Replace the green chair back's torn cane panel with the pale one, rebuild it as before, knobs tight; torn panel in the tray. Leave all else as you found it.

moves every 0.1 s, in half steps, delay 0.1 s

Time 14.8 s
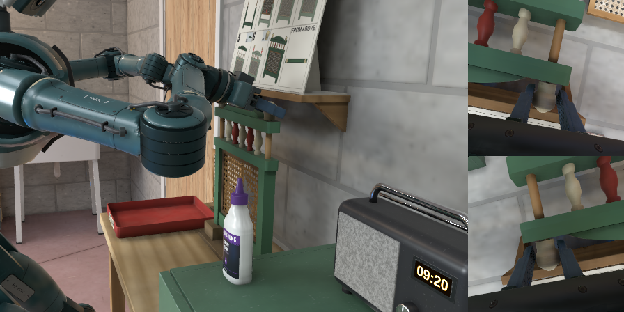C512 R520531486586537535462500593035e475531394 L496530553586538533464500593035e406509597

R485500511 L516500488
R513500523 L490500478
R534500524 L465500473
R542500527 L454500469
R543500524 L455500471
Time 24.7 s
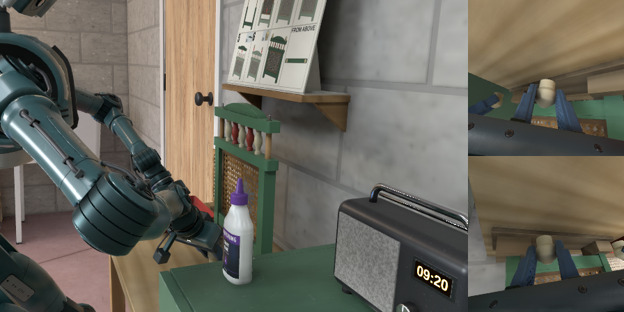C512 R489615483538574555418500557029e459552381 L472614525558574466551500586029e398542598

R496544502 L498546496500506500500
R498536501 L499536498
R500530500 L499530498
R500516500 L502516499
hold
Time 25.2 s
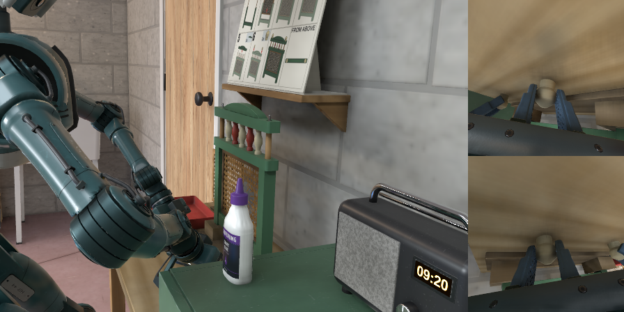C512 R488626484537574556416500555029e458558383 L472626523556574464555500584029e399549594

R499502498
hold
R499502498500500500517 L500500500500500500517
hold
hold
hold
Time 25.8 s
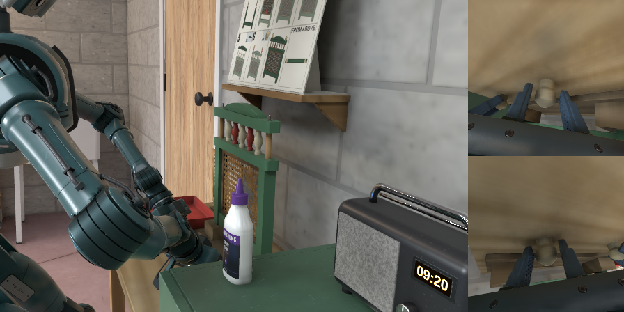C512 R488627483537574556416500555044e457558383 L472626524556574464555500584046e399549594

R500496500 L498496501
R497482495 L491476504
R493464490 L485456510498500501500
R489448487503500501500 L480442514497494504500
R491440486507502505500 L478436515495486504503
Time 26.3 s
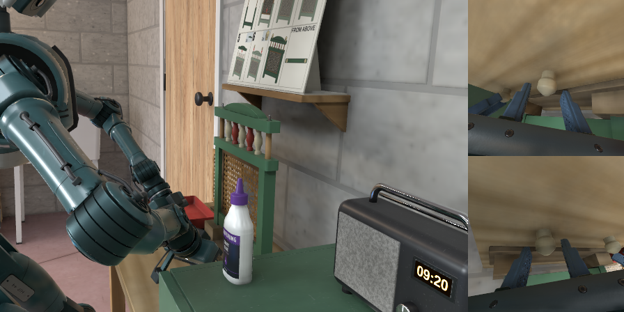C512 R487621482537574556417500555046e457556381 L470619525556574463554501584046e398546597

R496446497514506511500 L485446514490478507500
R501456511519508516503 L494462514487472511497e481490511
R506464517521508516500 L495468513487470511500e486490509
R508466516523510516496 L495468513487468511495
R505466515523510516500 L495468513487468511500
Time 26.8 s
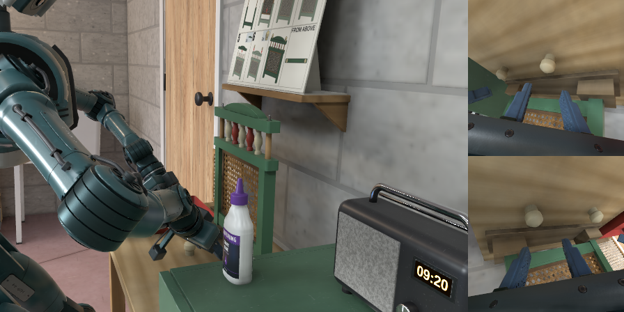C512 R487608483532569565421481559049e457549376 L467606529558575470532513594042e391541601

R506466517524510517497 L495470513487468511500
R508466516524510517500 L495470513486470509500
R508466516523508516500 L495468513486470509500
R508466516523508516500 L495468513487468511500
R508466516521510516500 L495468513489468510497
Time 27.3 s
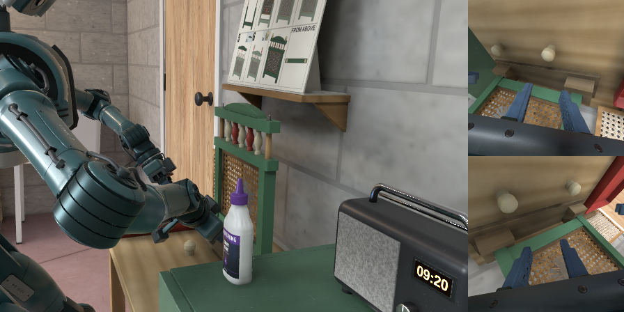C512 R488599488528558576432456559044e456547375 L465598533559577478501527596042e388540603

R507466514521510516500 L495470513489470510507
R505464515524510517503 L494470514487470511500
R507466514524510517500 L494468514487468511500
R508466516523510516500 L495468513487468511500
R508464516523508516495 L495470513487470511500
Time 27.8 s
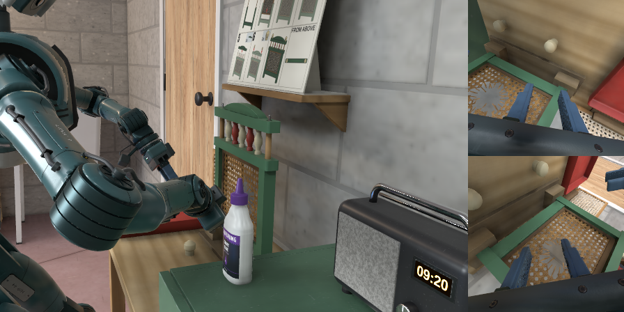C512 R490589492528545585447434553047e455548374 L463589536557581486469537588039e387538604

R507464514523508516500 L494468514487470511496
R509464514523510516500 L494468514487468511500
R507466514523510516500 L494470512487468511500
R510466515523510516500 L494470512489470510500
R510464515522510518500 L494468514489470510500
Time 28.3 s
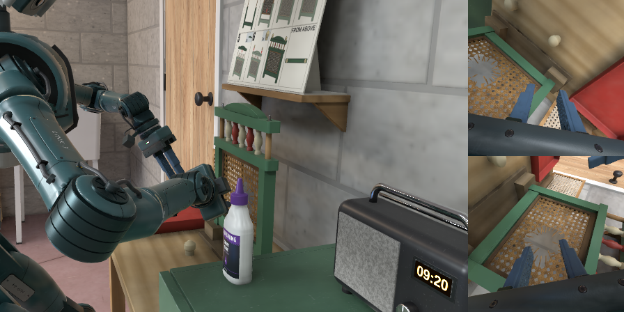C512 R492579496530530591463416540042e454552375 L462580540553585492441543569035e388535604

R509466514522510518503 L494468514487468511500
R507466514523508516500 L493470512487468511497
R509464514523510516500 L493470512487468511507
R509464514523510516494 L493468512487468511500
R509466514523510516500 L494468512488470508500
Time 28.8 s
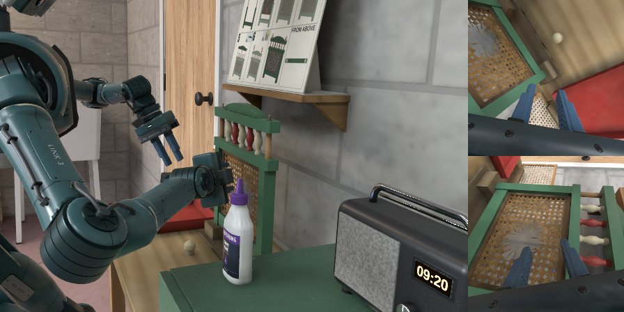C512 R495570500534516593481405524045e450560378 L460571544546589496420543542032e389532605

R509466514523510516500 L494470512488470508500
R508466512523510516500 L493470512487468511500e504480503
R510466511521508516500 L493470512487470511500
R509474509518506514500 L494474512491476509503
R505482506512506507500 L497482508492482506500
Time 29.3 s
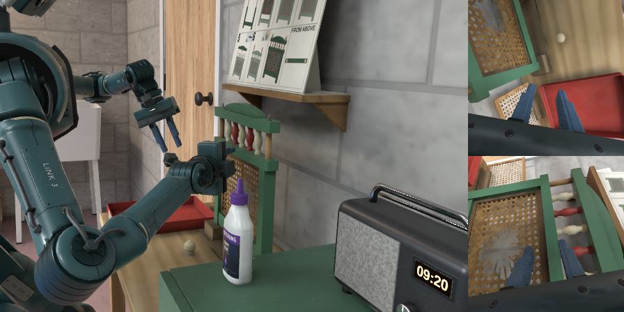C512 R497560503541503591497400504039e444572385 L458563547539592498409539512032e390528605

R502490504506504504500 L499490503495490504495
hold
hold
L500502500502500499505
hold
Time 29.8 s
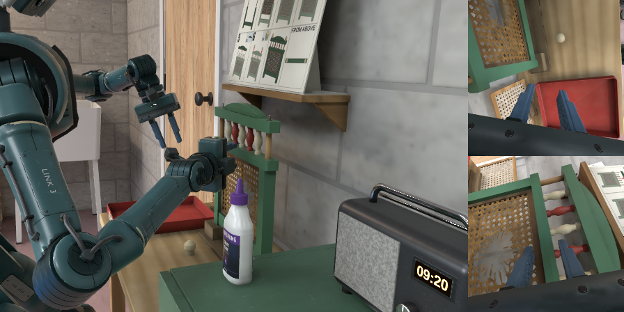C512 R498559504543500590500400500039e442575388 L457561547537593498407537505035e390527605

hold
hold
hold
R507502514500500500503
R516502528
R518502533500500500496
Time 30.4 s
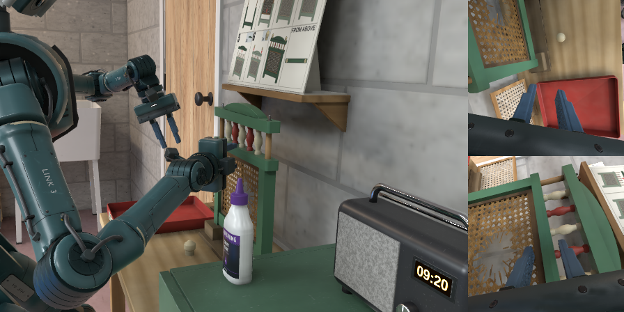C512 R498559505543500590500400500040e443576390 L457561547537593498407537505030e390527605

R516502532
R514502524
R510502517
R504500509
hold
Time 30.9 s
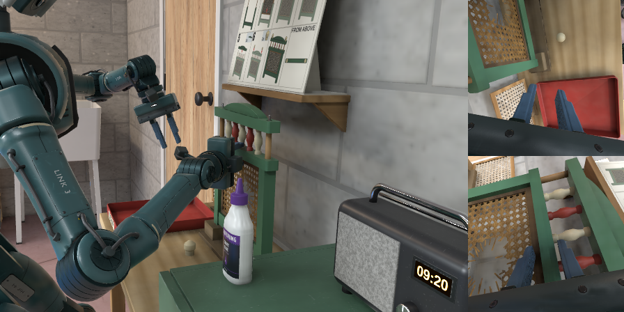C512 R502559513542500591500400500036e447578397 L457561547537593498407537505030e390527605

hold
R500500500500500500464
hold
hold
hold
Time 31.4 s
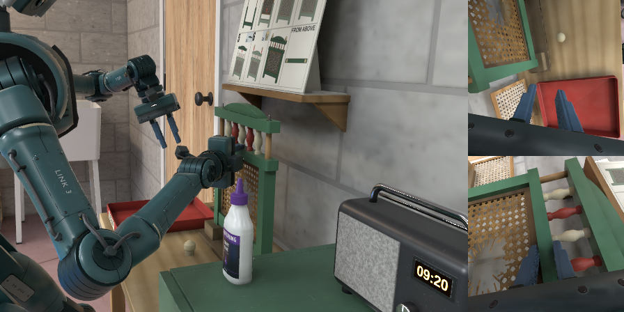C512 R502559513543500590500400500022e447578398 L457561547537593498407537505030e390527605

hold
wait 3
R500486500e508494498
R500468500
R499452498501500497500
R497450499505500496500
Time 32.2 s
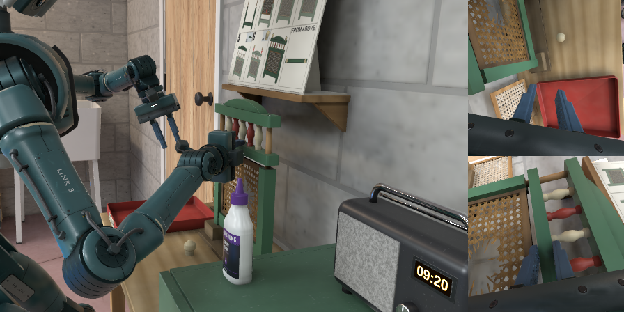C512 R503555513543501590500400501022e448577398 L457561547537593498407537505030e390527605

R497448499504500494500
R497444499504500494500
R497438499
R498432501
R498430501
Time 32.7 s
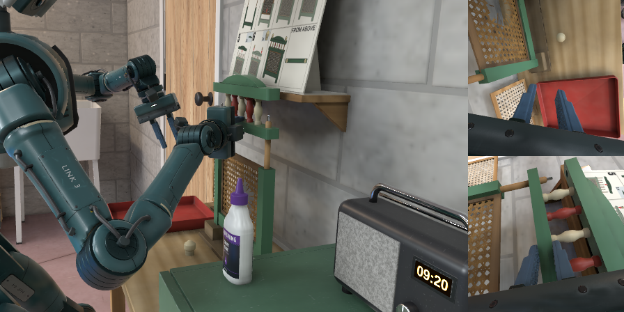C512 R502540513543498590497400499022e452575400 L457561547537593498407537505030e390527605

R496430497
R496428487502496499500
R493426477502492499500
R491428467501488502500
R488428461500486504500
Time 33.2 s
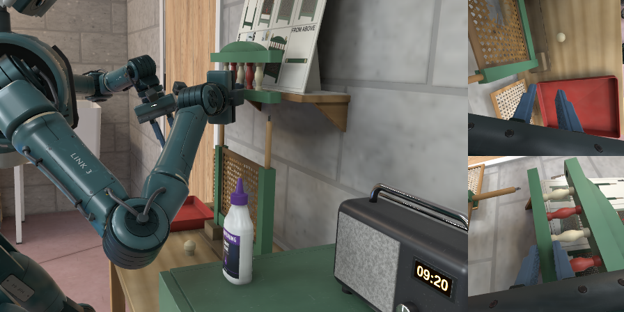C512 R501521509539498592497400499022e461567401 L457561547537593498407537505030e390527605

R488426457499486503500
R490428452501486502500
R493438444501488502500
R498450435501488502500
R505470427501488502500
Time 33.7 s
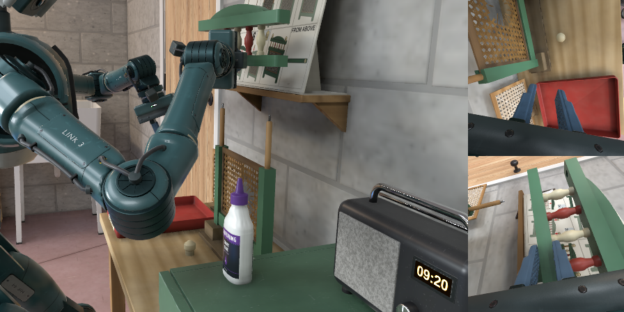C512 R498503495526500596500400500022e466550387 L457561547537593498407537505030e390527605

R509488422503490501500
R513508421502492499500
R516520422502494499500 L503498496
R518528422502496499500e457530479 L518496482500492500500
R519530424500496500500e461534488 L538494464500484500500
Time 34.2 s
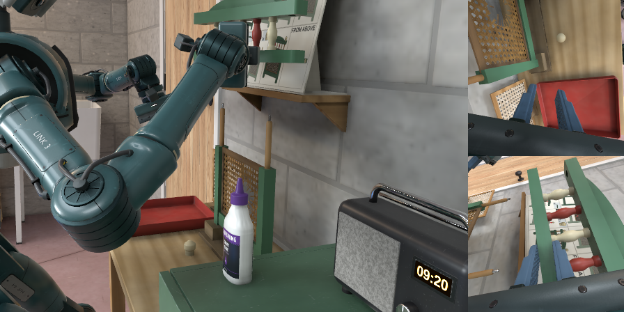C512 R501503474518500598500400500022e455548374 L458561547537593498407537504030e391527605

R521532423500496500500 L556494446500476500500
R519532424502496499500 L569492436500470500500
R518532422503496501500 L575490431500468500500
R519532424503496501500 L576488428499470498500
R519530429502496499500 L580488431501472497500
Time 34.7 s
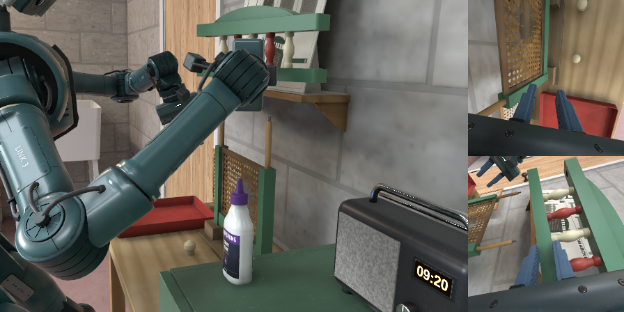C512 R506511452514499599499400499022e446556372 L476558531536593507409537481030e415525591

R515528435500496500500 L582490439502474499500
R512522452500496500500 L581490452499482498500
R508514470 L576492468499492498500
R503506488 L558494483499498498500
L538496491
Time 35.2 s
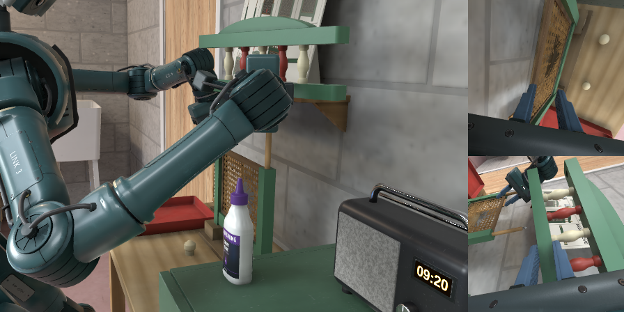C512 R510516439511499599498400499022e443559372 L497556517534593514414537466030e432521569

R500500500501500502500 L519496498
hold
hold
hold
L506512504500500500497
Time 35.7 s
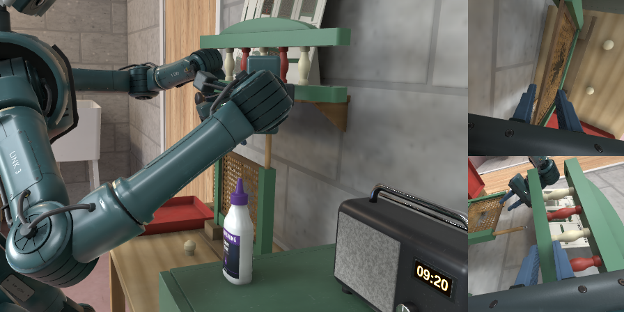C512 R510516439511499599499400500022e443559372 L500556517535593514414537466030e434520565

L516526506500500500495
L520530508
L520528508
R498498501 L514522506
L510516502
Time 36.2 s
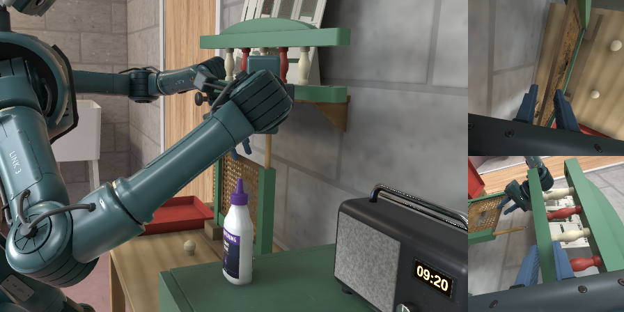C512 R510517439511499599499400500022e443559372 L505562518535593514414537466025e434523564

hold
L501502502500500500503
L501500502500500500475
L500500500
hold
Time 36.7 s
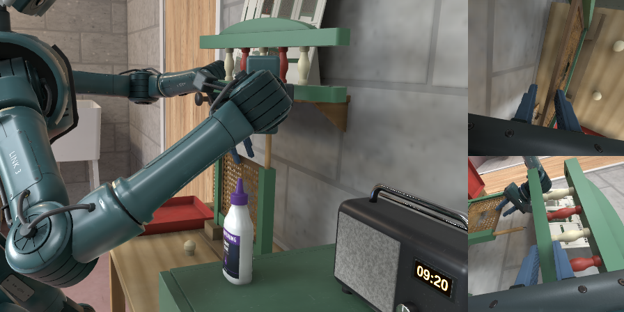C512 R510517439511499599499400500022e443559372 L506564519535593514414537466023e434524564

hold
hold
hold
hold
hold
L500476500503500496500
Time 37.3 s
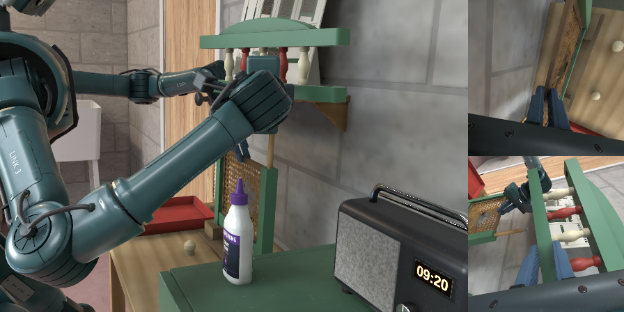C512 R510517439511499599499400500022e443559372 L506564519534593513414536465008e434524564

L500452500502500495500
L500438500503500492500
L501436502504500489500
L500436500502500495500
L497436499499500503500
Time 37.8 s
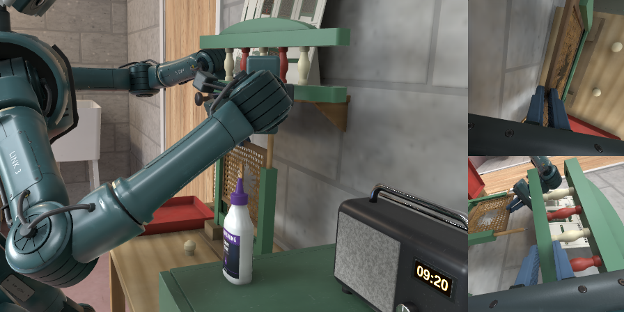C512 R510517439511499599499400500022e443559372 L505552518537592515415540466008e435517564

L497438499495502513500
L496440500492500521500
L495440498490500525500
L492438497490502525500e502446463
L492438497492502524500e496436460
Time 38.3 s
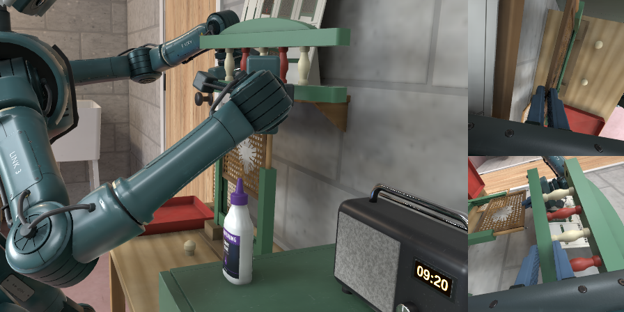C512 R510517439511499599499400500022e443559372 L504535518522597509410524464006e436507557

L492436497494500520500e495432452
L492436497497500512500e493440457
L493438499e493452466
L490442498e490460474
L481450498e487462491
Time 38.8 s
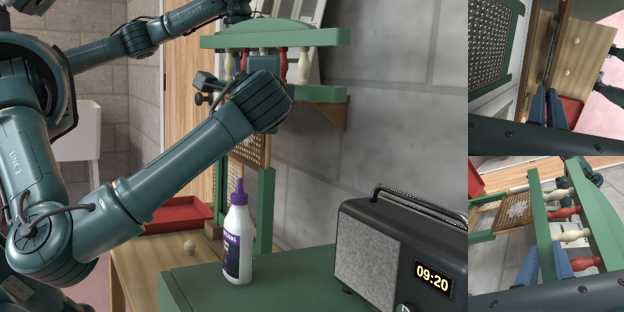C512 R510517439511499599499400500022e443559372 L502518517507600503407507463005e435491546

L459472502500498500500e479468539
L435494511501496502500e468472577
L425508534501492502500e454468593
L427514560499486503500e444476600
L429516578497482504500e442494601
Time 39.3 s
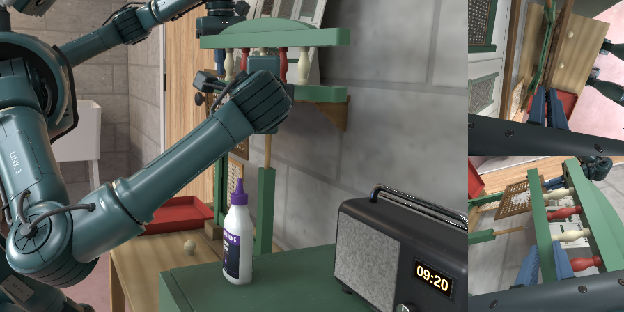C512 R510517439511499599499400500022e443559372 L489512520507600504408508461005e427482558

L430516585497482504500e442506597
L432516584499482503500e439512589
L432516584499482503500e435516582
L436524579496478502500e433522574
L442534574495472503500e433528568
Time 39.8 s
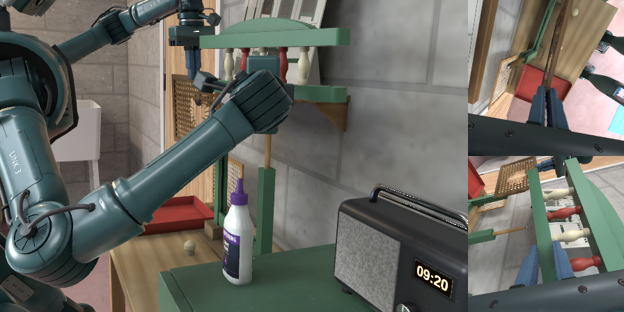C512 R510517439511499599499400500022e443559372 L470516542505600503416506446005e410483584

L450542566492468502500
L456544557490466503500
L462546549490464503500
L465546548490464503500
L465546548490464503500
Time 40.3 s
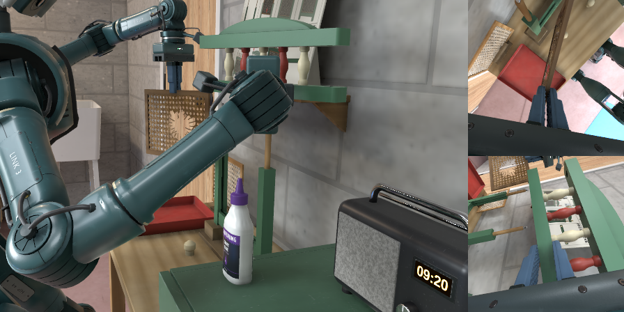C512 R510517439511499599499400500022e443559372 L457527559504600496436500423005e393491599

L463546549487466502500
L465546548487466502500
L466546550490464503500
L471546545488466503500
L474548539486468502500
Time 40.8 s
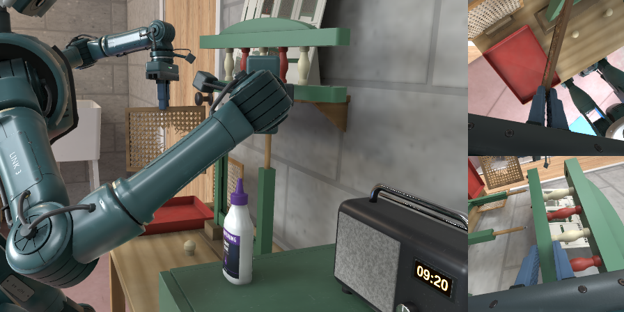C512 R510517439511499599499400500022e443559372 L447540572505599487466489407005e377502607

L484552532484468503500
L492554526481468502500
L497554521479470503500
L499552521478472504500
L498552519478472504500
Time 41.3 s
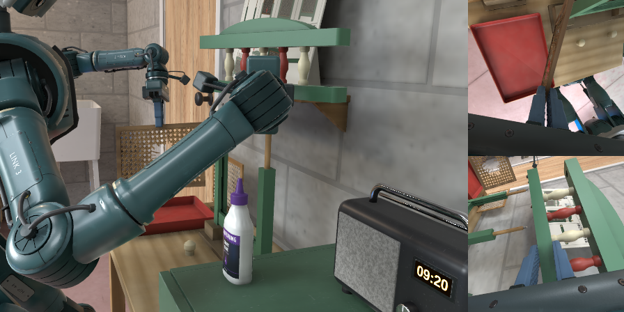C512 R510517439511499599499400500022e443559372 L443555581509596472496473404005e365510610

L499554521479470503500
L501554520479470501500
L501552520477470502500
L500546518479474503500
L500536513486480502500
